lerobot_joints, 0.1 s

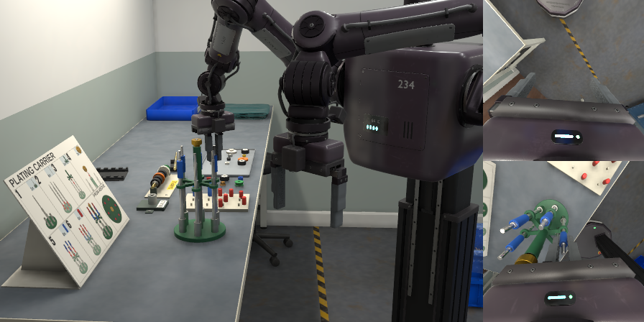R joints 132 11 95 128 53 24 51, 173 -530 218, 0 0 -100, -96 27 0, 16. L joints 129 17 -118 90 -75 37 158, 506 77 315, 0 0 -100, 0 100 0, 110. Torso joints 733. Base. Camera 1198 642 659, -67 -69 -28, -72 70 -1
{"right_j1.pos": 132.2, "right_j2.pos": 11.1, "right_j3.pos": 95.0, "right_j4.pos": 127.6, "right_j5.pos": 52.8, "right_j6.pos": 24.0, "right_j7.pos": 50.9, "right_grip.pos": 14, "left_j1.pos": 129.1, "left_j2.pos": 16.9, "left_j3.pos": -118.1, "left_j4.pos": 89.8, "left_j5.pos": -75.4, "left_j6.pos": 37.1, "left_j7.pos": 158.3, "left_grip.pos": 100, "t1.pos": 732.8, "forward.pos": 0.0, "left.pos": 0.0, "turn_left.pos": 0.0}

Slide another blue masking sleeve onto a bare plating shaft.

{"right_j1.pos": 132.2, "right_j2.pos": 11.1, "right_j3.pos": 94.9, "right_j4.pos": 127.5, "right_j5.pos": 52.8, "right_j6.pos": 24.0, "right_j7.pos": 50.9, "right_grip.pos": 23, "left_j1.pos": 129.1, "left_j2.pos": 16.9, "left_j3.pos": -118.1, "left_j4.pos": 89.7, "left_j5.pos": -75.4, "left_j6.pos": 37.1, "left_j7.pos": 158.3, "left_grip.pos": 100, "t1.pos": 732.8, "forward.pos": 0.0, "left.pos": 0.0, "turn_left.pos": 0.0}
